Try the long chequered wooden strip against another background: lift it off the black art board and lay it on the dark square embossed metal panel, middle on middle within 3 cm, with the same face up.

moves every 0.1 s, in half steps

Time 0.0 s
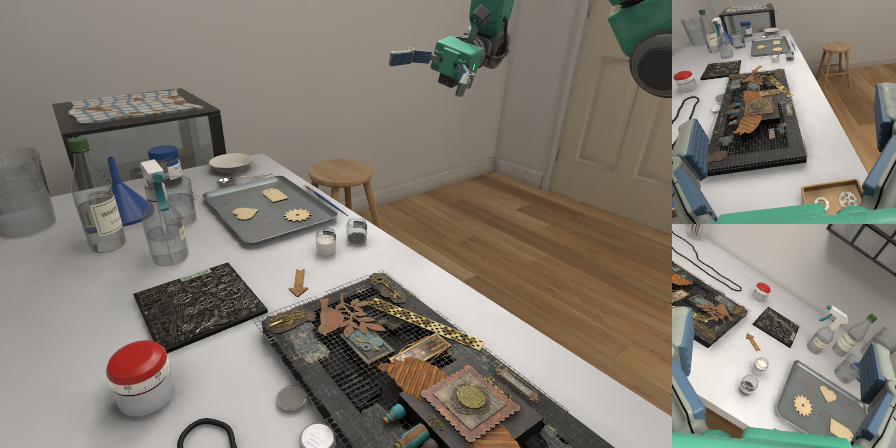C529 R537536446433511427427474563116e575454448 L576551281456510589588486545116e665491224

R503496500 L503498500
R493504492501500493500
R480514481504498483500
R467520471506498474500
R461524466507500469500
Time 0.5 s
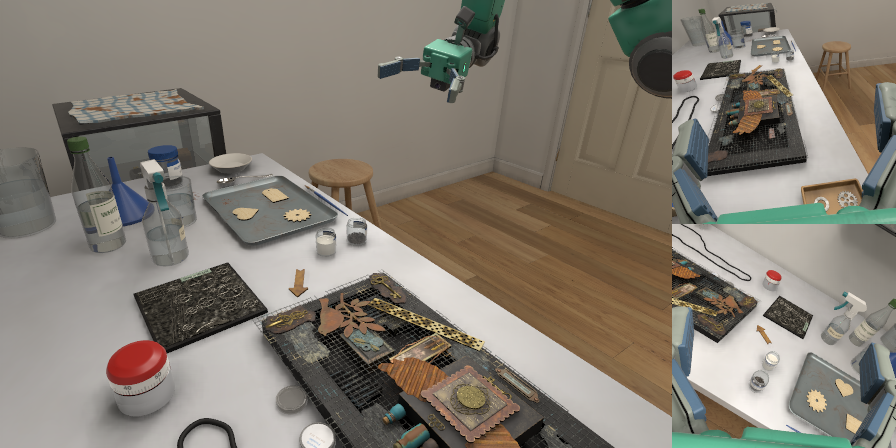C529 R531540442436523426423483561116e572454441 L576551281456510589588486545116e665491224

R459528464508504465500e475504423
R458528463509506464500e474506415
R456528459511508465500e481508412
R457528460511512468495e487510412
R460526460511516468500e491512410
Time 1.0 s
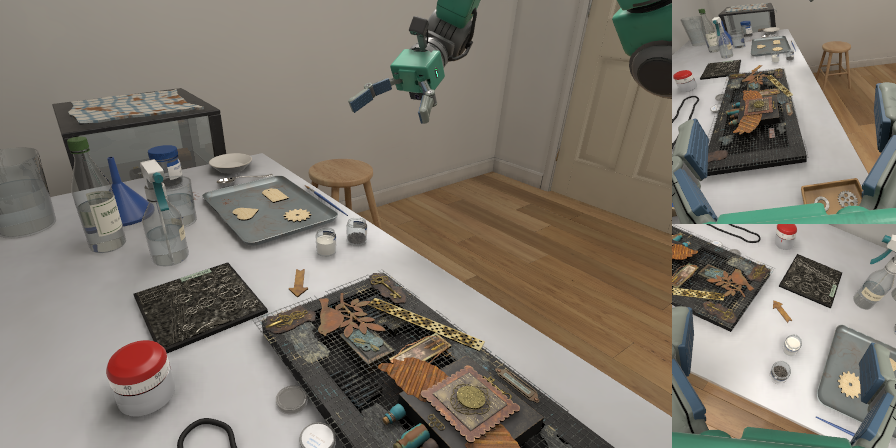C529 R518549431443550434426504567116e567455419 L576551281456510589588486545116e665491224

R460526457510518469488e496514409
R461526456511520470500e501518410
R465526454511522473482e506520407
R469522452512524476500e512522406
R471524450512526476489e516524407
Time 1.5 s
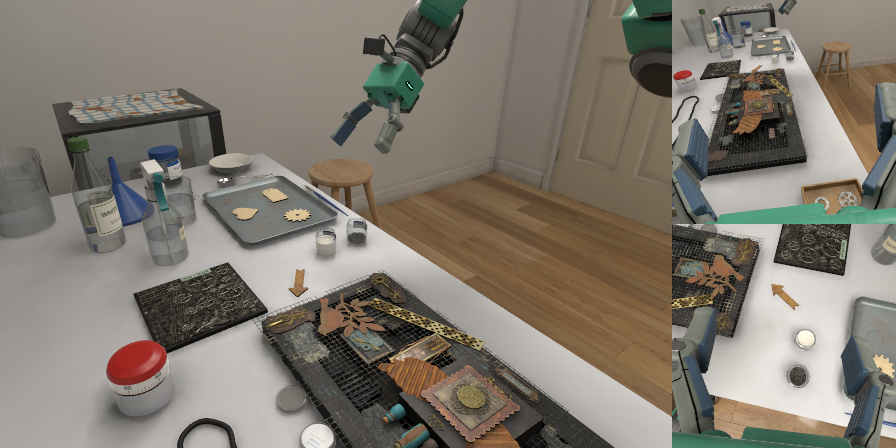C529 R508557418448571452444514581091e568460395 L576551281456510589588486545116e665491224

R475522449512528479500e522526410
R476522447512530482488e528528412
R483522445511532483500e534520427
R487524443511534486488e538504451
R493522442510534490500e538492469
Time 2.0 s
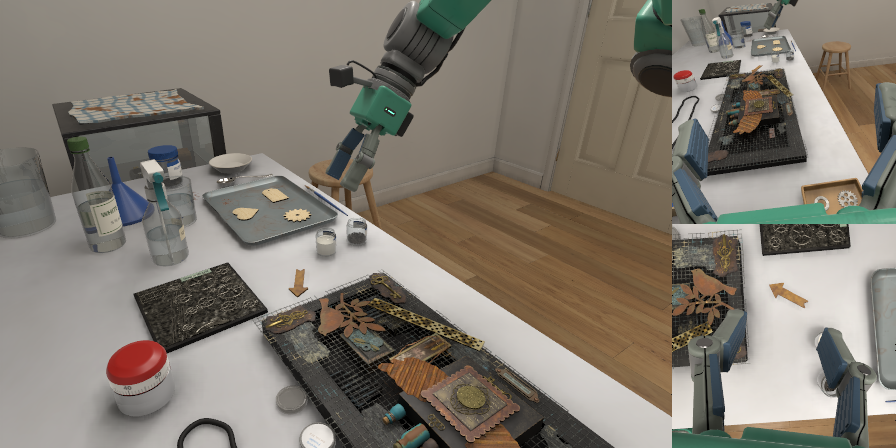C529 R502565403450583476472511595059e576464375 L576551281456510589588486545116e665491224

R498522442509534492489e535490479
R502522440511536493500e531490484
R508524439511536496492e525490492 L502496501
R517524441508536499500e515488504
R523524444509536502500e493478538
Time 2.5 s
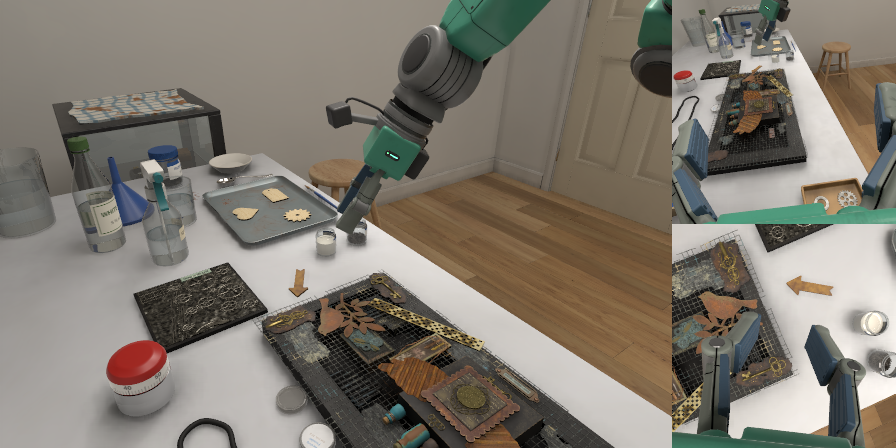C529 R504572386449586501507503600040e585461372 L577551281456510589588486545116e665491224

R518516458506526502500e475476557
R509504482502512501500e473484553
Re470488553
Re464488563
Re458490574
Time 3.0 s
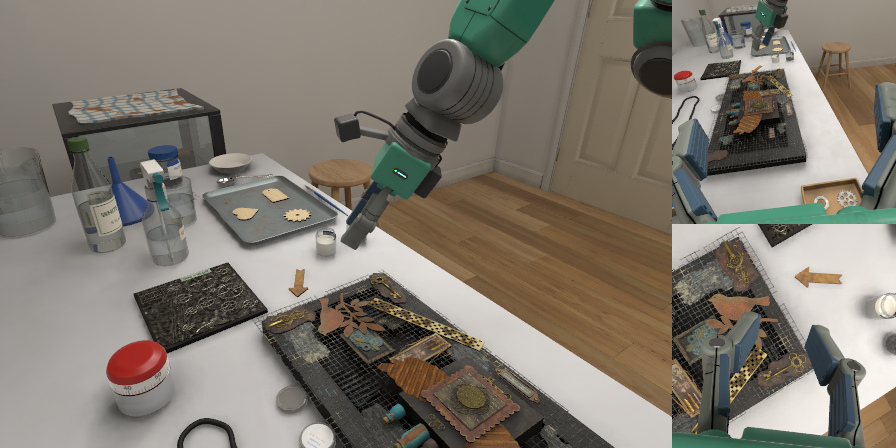C529 R505573381449586507515501599040e579455386 L577551281456509589588486545116e665491224

Re457496578
Re457502578
R502500504e457508578
Re458514574
R503500500500500500496e460518568
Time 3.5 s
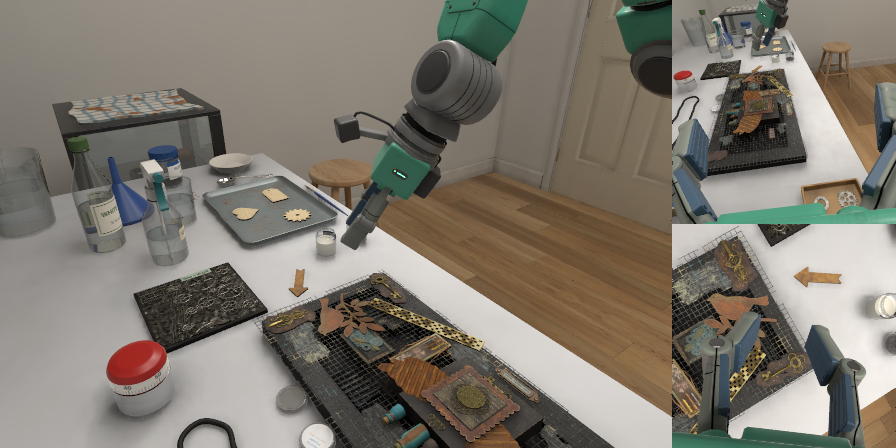C529 R505574382449586507515501599040e568455408 L576551281456510589588486545116e665491224

R515508481502512504500e472522509
R530518457505528507500
R545524441508534509500
R556524440508534512500
R563522445507534513500
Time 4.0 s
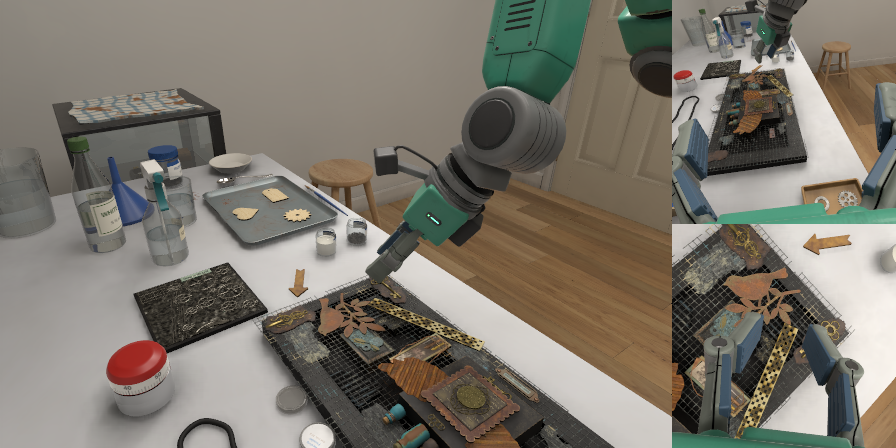C529 R516580369447581526541498591036e567461393 L576551281456510589588486545116e665491224

R562520452506532515500
R559518463504526514500
R555516470504520511500
R534508484502512507500
R511502496
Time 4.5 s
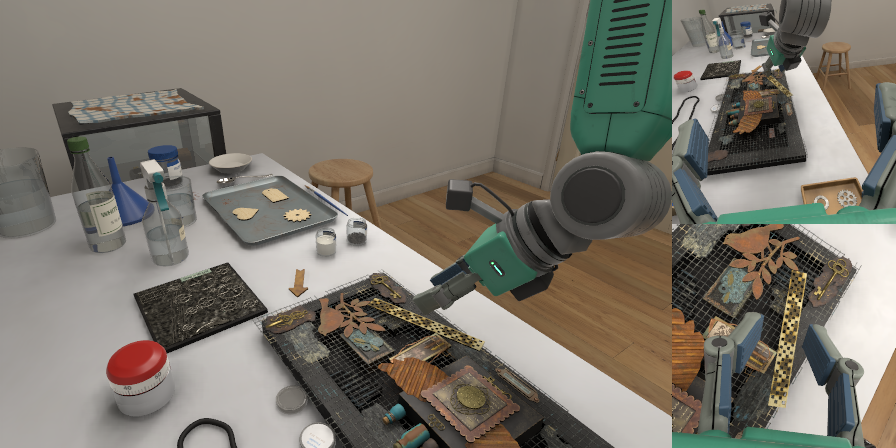C529 R529584360445573539558500582036e574467373 L577551281456509589588486545116e665491224

R500500503500502500500
R499498504500500500500
R499498504
R497516513
R494540526
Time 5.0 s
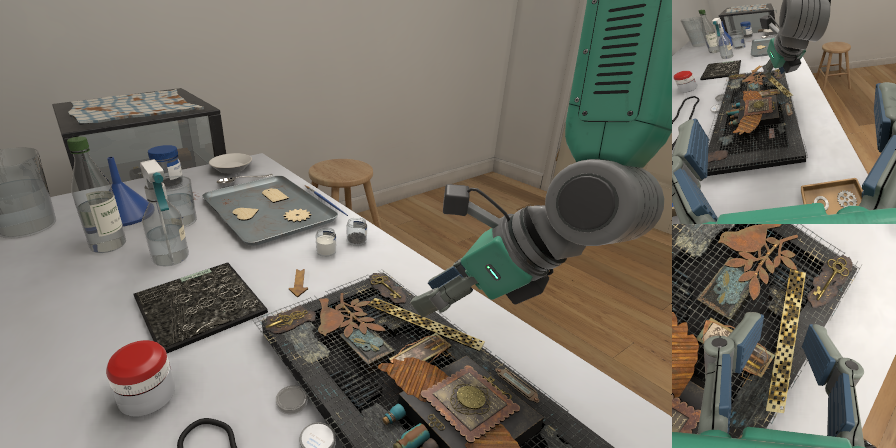C529 R528587362445573539558500582036e573468373 L577551281456510589588486545116e665490224

R493546525
R495538516
R500532510
R501528506
R500518503
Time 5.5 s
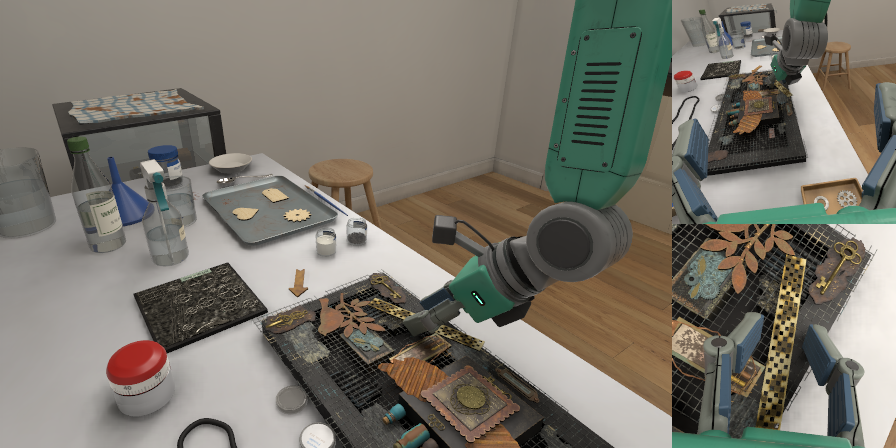C529 R527596365444573540558500581036e570476368 L577550281456509589588486545116e665491224

R502510501498500499500
hold
hold
R502512501
R502514501498500499490
R502514501497500497490
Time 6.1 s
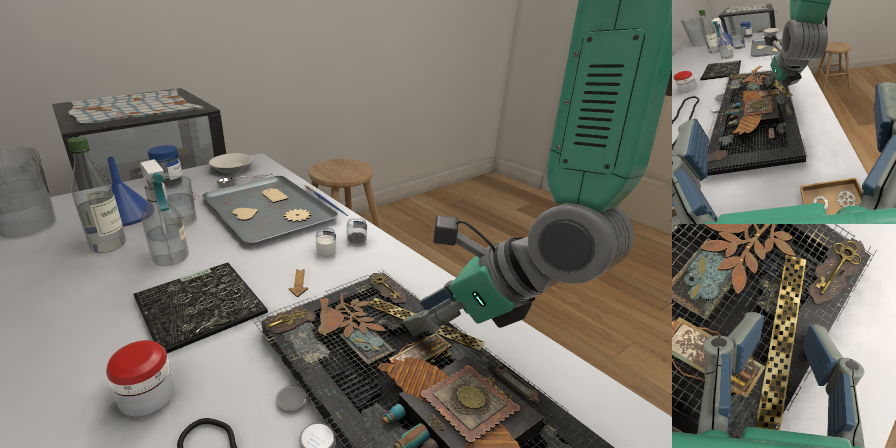C529 R527596365444572540558500581036e570476368 L577550281456509589588486545116e665491224

R502514501498500496490
R502516501498500496490
R500514500497500497490
hold
hold
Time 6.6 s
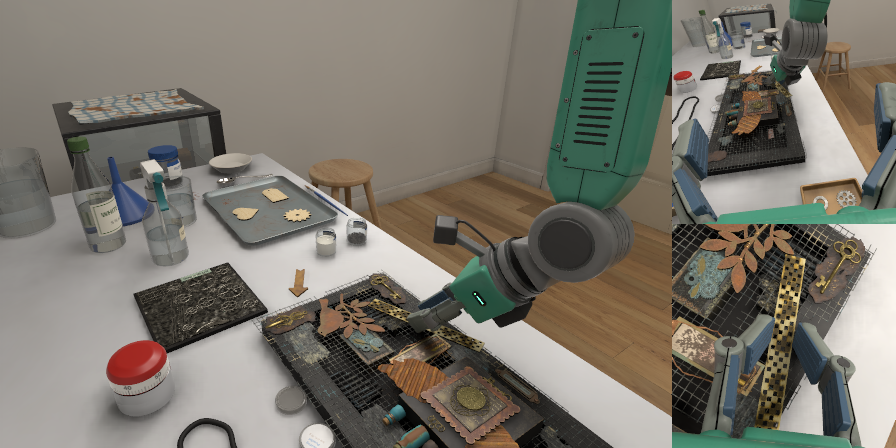C529 R527596365444573540558500581019e570476368 L577550281456509589588486545116e665491224

hold
hold
hold
R489490507
R477468510500496497500
R449448515500486500500e501466534
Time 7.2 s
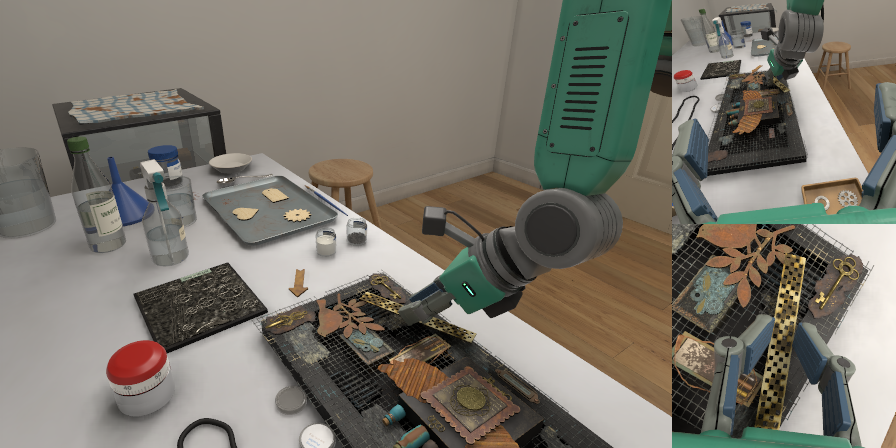C529 R523592366444574538556499583019e569474371 L576551281456510589588486545116e665491224

R431444519499478502500
R416454522499476502500
R407468525500476500500
R405476526500478500500
R405482526499480502500
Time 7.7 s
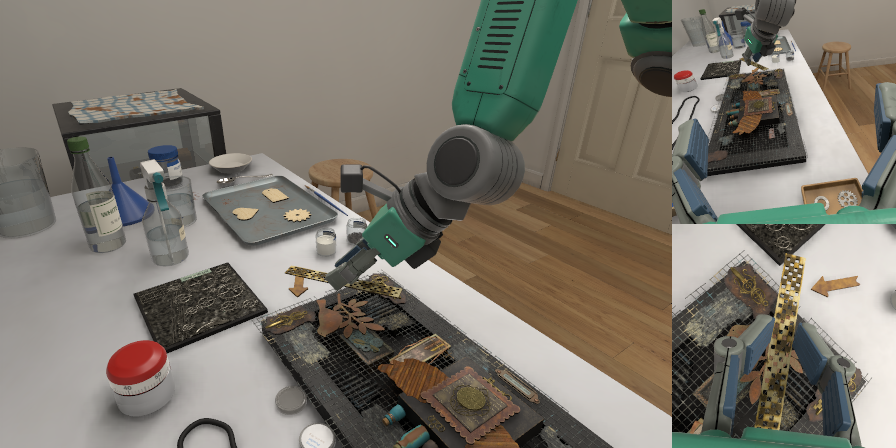C529 R498583371437574525537500593019e564468385 L576551281456510589588486545116e665491224

R403488524499480502500
R403492524500480500500
R403496524500480500500e462530534
R403500524499480502500e462536528
R405504526499478502500
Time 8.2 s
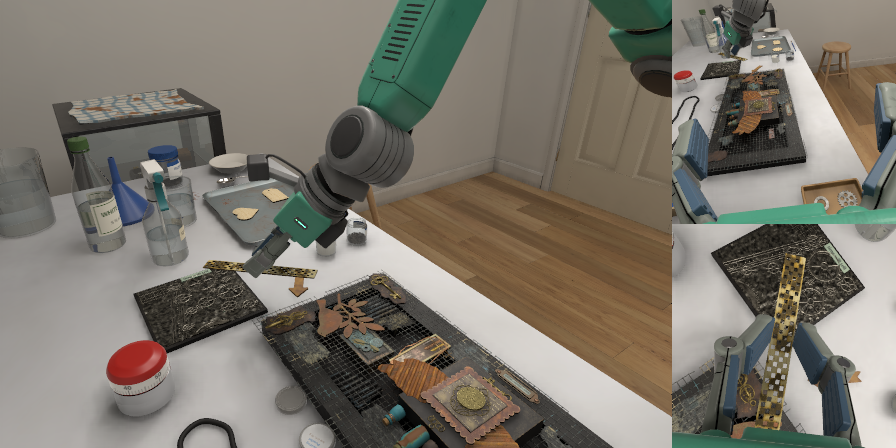C529 R471582378434574513519500598019e554474395 L576551281456510589588486545116e665491224

R406508524499476502500
R408516521499474502500
R418522518499474502500
R440528513499474502500
R464530507499478502500
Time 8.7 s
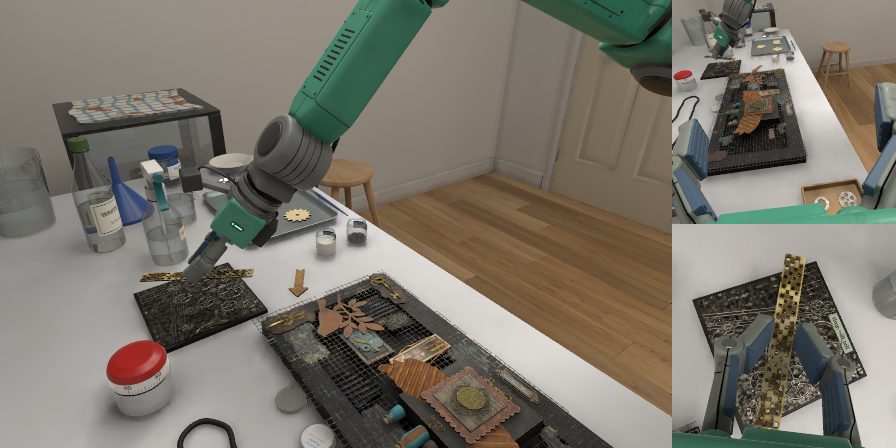C529 R449589383433574497495500600019e544487404 L576551281456510589588486545116e665490224

R486518501499488502500
hold
hold
hold
hold
hold
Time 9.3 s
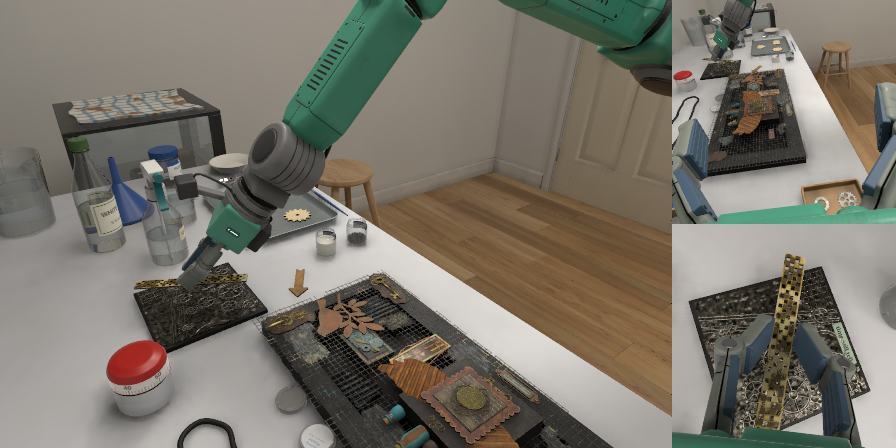C529 R448591383433574494492500600019e542490406 L576551281456510589588486545116e665490224

R507496501
R509494502
R509494502
hold
hold
R504502501
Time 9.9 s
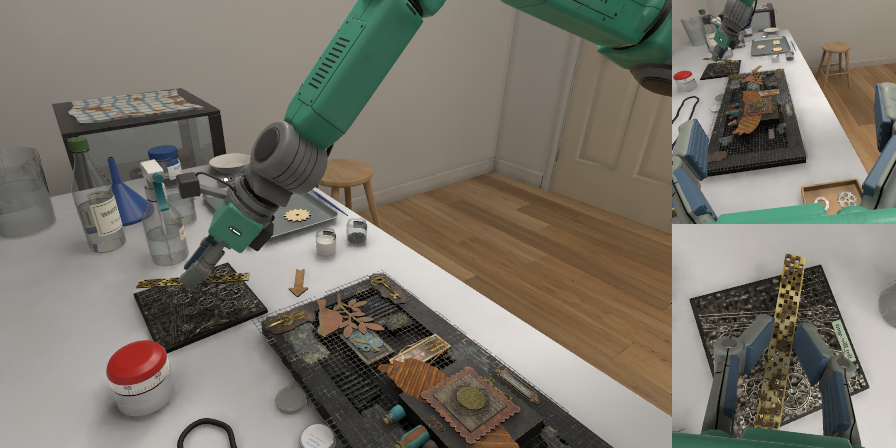C529 R449590383433574494492500600019e542490407 L576551281456510589588486545116e665490224

R503522505
R502540510502500501500
R501540508
R502526504
R504510501
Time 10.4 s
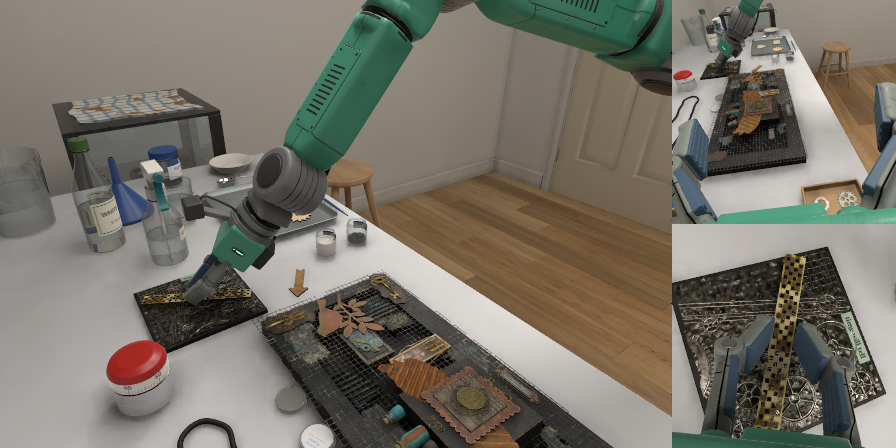C529 R448599384432574495492500600019e539497411 L576551281456510589588486545116e665490224

hold
hold
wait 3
R504496498
hold
R503496500
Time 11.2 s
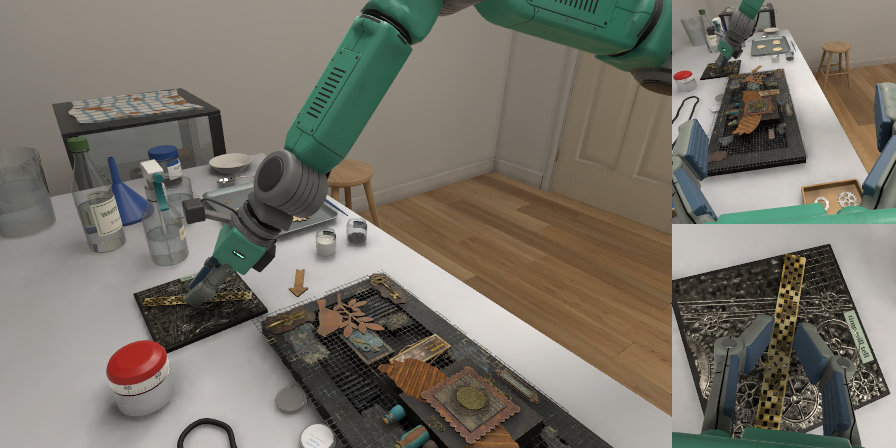C529 R448599384432573495492500600019e539497411 L576551281456510589588486545116e665490224

hold
hold
R504496501500500500508
hold
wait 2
R504492501
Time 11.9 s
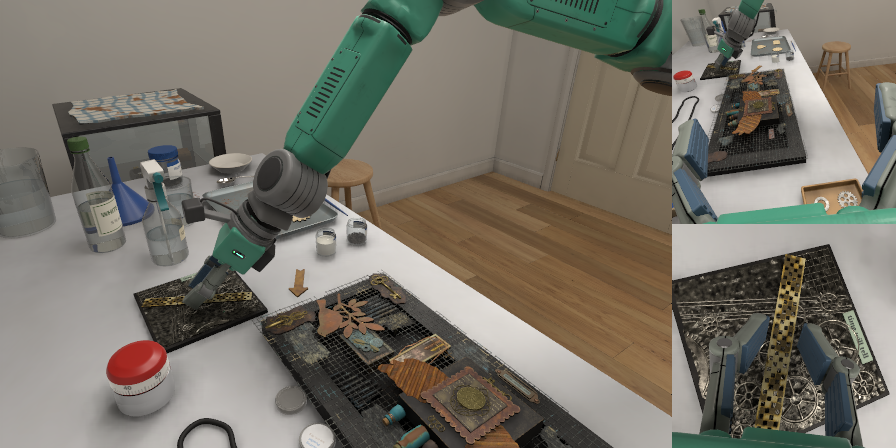C529 R448599384432574495492500600027e539497411 L576551281456510589588486545116e665490224

R506470499
R510446500500500500519e516462477
R519428502e526444477
R527420501500500500521e532436480
R536418503e537432486
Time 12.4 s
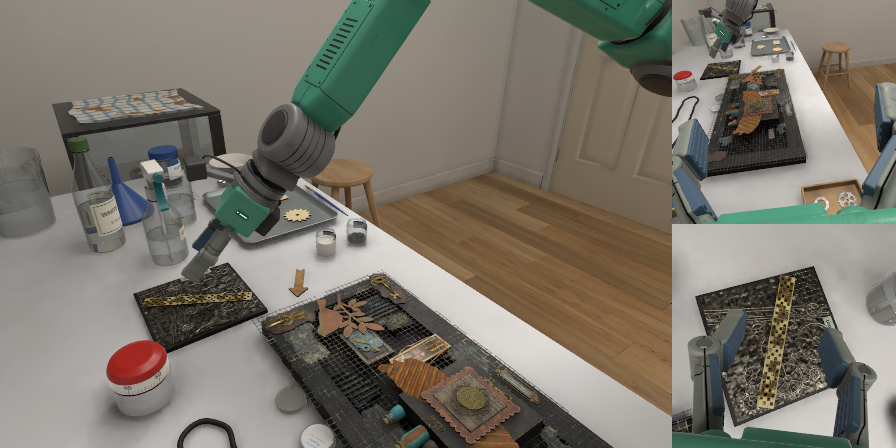C529 R452583384432573494491500600061e544485409 L576551281456510589588486545116e665491224

R545422505e539432493
R552432506e540438502
R552444506e537448505
R535468505
hold
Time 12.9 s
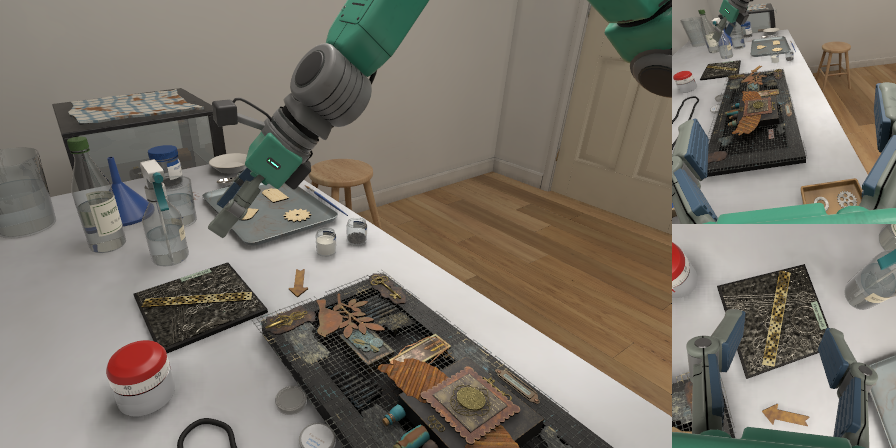C529 R462569385432573494492500600061e554469413 L577550281456510589588486545116e665491224

R503500500
hold
hold
hold
hold
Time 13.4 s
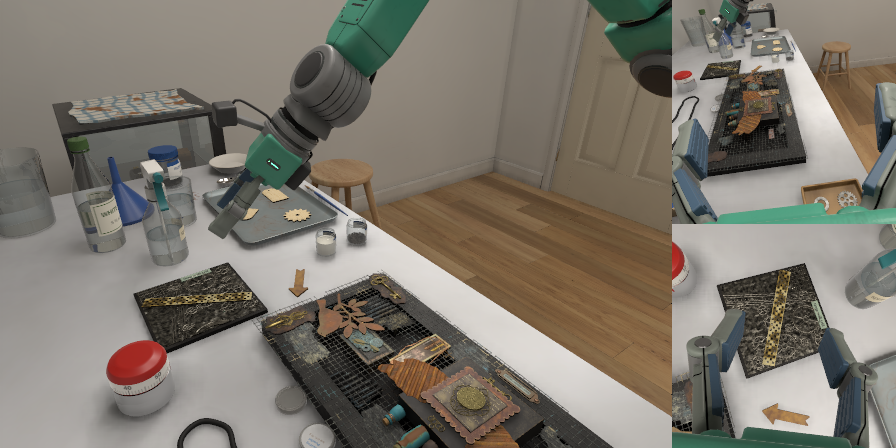C529 R462569385433574494492500600061e554469412 L576551281456510589588486545116e665491224

hold
hold
hold
hold
hold
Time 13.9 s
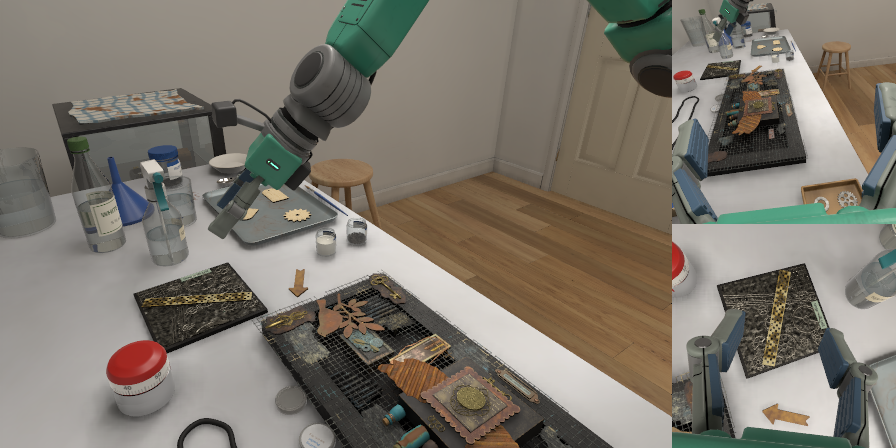C529 R462569385433574494492500600061e554469412 L576551281456510589588486545116e665491224

done
